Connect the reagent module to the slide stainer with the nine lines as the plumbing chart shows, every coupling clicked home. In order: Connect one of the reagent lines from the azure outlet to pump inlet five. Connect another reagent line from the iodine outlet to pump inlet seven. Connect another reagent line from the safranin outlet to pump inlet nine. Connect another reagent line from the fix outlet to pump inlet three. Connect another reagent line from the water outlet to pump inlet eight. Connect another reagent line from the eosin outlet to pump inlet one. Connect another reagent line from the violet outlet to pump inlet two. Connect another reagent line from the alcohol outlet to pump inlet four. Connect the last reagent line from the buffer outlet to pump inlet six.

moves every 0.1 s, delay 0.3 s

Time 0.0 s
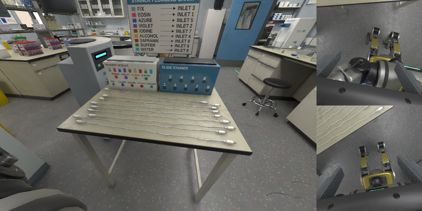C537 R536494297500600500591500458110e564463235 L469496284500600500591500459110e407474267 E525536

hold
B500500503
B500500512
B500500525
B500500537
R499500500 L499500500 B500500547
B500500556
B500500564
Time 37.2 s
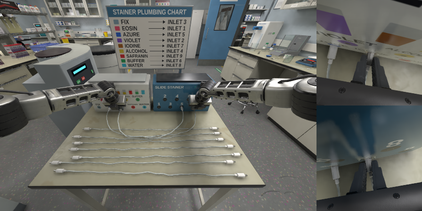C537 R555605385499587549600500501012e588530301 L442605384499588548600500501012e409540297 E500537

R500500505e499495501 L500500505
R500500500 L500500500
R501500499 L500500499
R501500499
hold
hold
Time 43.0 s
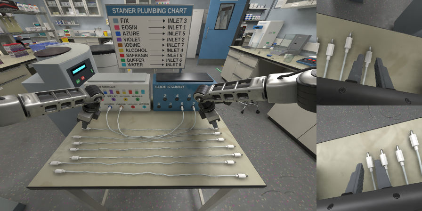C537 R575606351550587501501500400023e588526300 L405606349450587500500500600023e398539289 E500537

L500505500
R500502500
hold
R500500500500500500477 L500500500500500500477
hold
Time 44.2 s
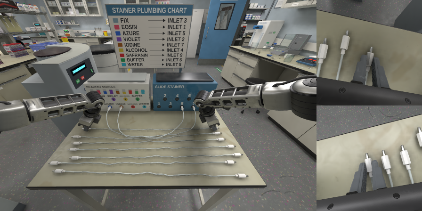C537 R576612351550586501501500400012e588530300 L404612349450587500501500600012e398541289 E500537

R498478501499484500500 L511470502500515500500
R499478502499482500500 L515470503500518500500
R499478502500482500500 L519472503500519500500
R499478502500482500500 L522475503500519500500
R498478502500482500500 L525477503500518500500
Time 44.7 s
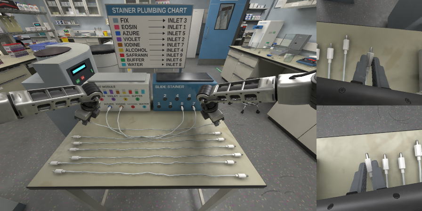C537 R576602351549587510521500402012e592524298 L408599349451587509518500598012e396536287 E500537

R498479503500483500500 L528481504499518500500
R498479504500482500500 L530484505499519500500
R498479506500482500500 L531488505500519500500e506492505
R498481508500482500500 L532490506500518500500e506492505
R498489513500482500500 L533495508500518499500e510495508
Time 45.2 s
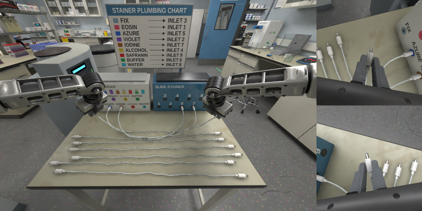C537 R575591353543587526552500415012e599516292 L421587352457587525551500586012e395530286 E500537

R499498517500482500500 L533498509500518499500
R499506519500482500500 L532502510500519500500
R499511518500482501500e502504500 L532504511500519500500
R500515516500482500500 L530509513500518500500
R500516515500482500500 L528512515500519500500
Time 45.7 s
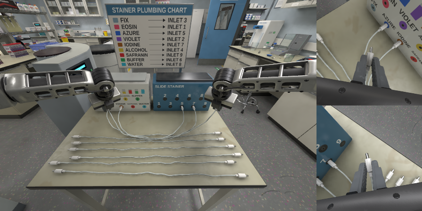C537 R574584359531587539578500438012e603514288 L439583356469587539578500563012e399527290 E500537

R500516515500482500500 L525515516500519499500
R500515515501482500500 L522518517501518499500
R500516514501482500500 L518520519501518500500
R500517514500482500500 L514522520500518500500
R500517514500482501500 L511523520500517500500
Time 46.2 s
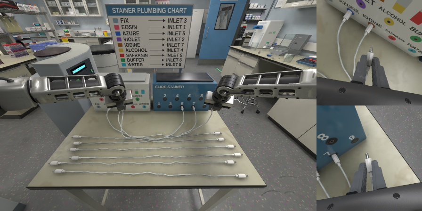C537 R574593368516587547595500468012e604518288 L454590364484587547595500532012e405529295 E500537

R499516514500483501500 L507523519500514499500
R500514512500490500500 L503518515500508499500
R500511509500496499500 L501512511
R499506505 L501506505
hold
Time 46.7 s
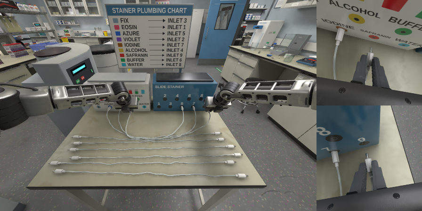C537 R573602376500587550600500500012e604525289 L460602374499587549600500502012e411536297 E500537

L499500500
hold
hold
R501500504 L499500504501500501500
R501500508500500501500 L499500508
R499500509 L500501509
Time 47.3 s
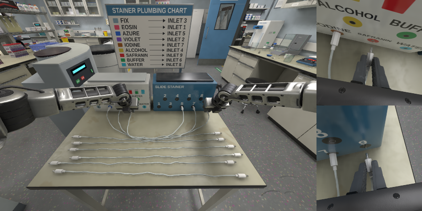C537 R573604378500587550600500501012e603527291 L460604376500587550600500502012e413538298 E500537

R499500508 L500500509
R500500508 L500499508
R500500508 L500500508
R501500510 L499500511
R501500512 L499500512
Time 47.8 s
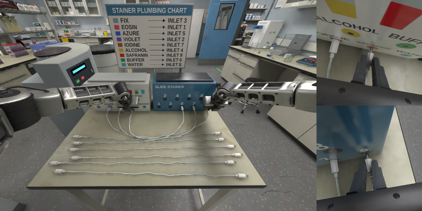C537 R573604382499587550600501501012e601528293 L460604380499587550600500501012e415539299 E500537

R500500512 L499500513
R500500514 L499500515
hold
hold
R501500504 L499500504
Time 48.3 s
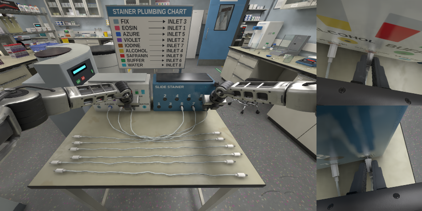C537 R573604385499588548600500501012e598530296 L460604384499587549600500501012e418540302 E500537

R501500499 L499500499
R501500498 L499500498
hold
L499499499500500500500
hold
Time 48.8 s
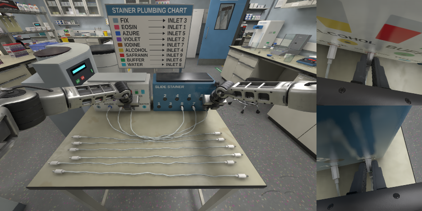C537 R573604384499587550600501501012e598530294 L460604382499587550600500501012e417539300 E500537

hold
R501500498500500499511 L499500498500500500511
hold
R500499499500500500500
L500500500
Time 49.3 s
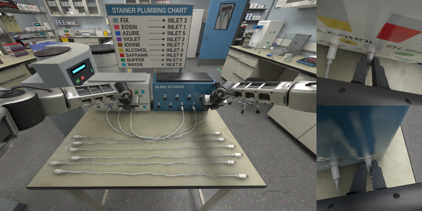C537 R573604384499587550600501501013e599530294 L460604383500586550600500501015e417539300 E500537

R500498500 L500498500
R500491495500501500500 L500490496500499500500
R500484491500503500500 L499481490500496500500
R500481489500508500500e504481495 L497475486500490500500
R499481489500514500500e500481498 L493474483500485500500
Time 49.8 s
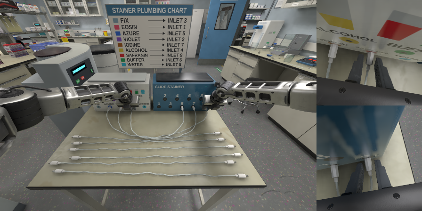C537 R573604383499587550600500501023e599529294 L460604382499587550600500501023e416539300 E500537

R499482488500518500500 L487477481500482500500
R499483487500518500500 L483481480500481500500
R499485485500518500500 L479485480499481500500
R499487484499518500500 L477488480499481500500
R498488483499518500500 L475492480500481500500
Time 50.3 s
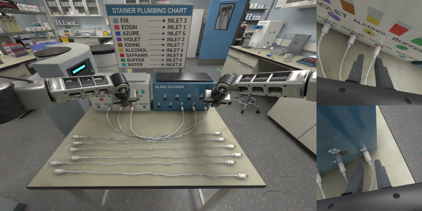C537 R573593377510586549598500479023e601521292 L456591373487586549597500525023e411532298 E500537

R498490481500518500500 L473494481500481501500
R498492480500518500500 L472497481499482501500
R498495480500518500500 L472500481499482500500
R497498480500517500500 L472502482500481500500
R498500479500517500500 L471503483500481500500
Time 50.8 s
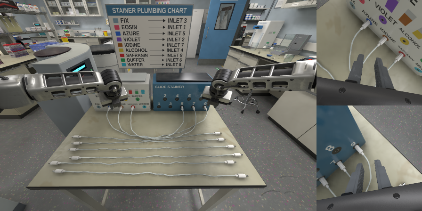C537 R573587368526586543585500447023e600515291 L443586362471586541582500558023e405528294 E500537

R499502479499518500500 L471504483500481500500
R498504479499518500500e493497504 L472506482500481500500
R498507480500518500500e493498504 L472508483499482500500
R499509481500518500500 L472509483499482500500
R500512482500518500500 L473510484500481500500
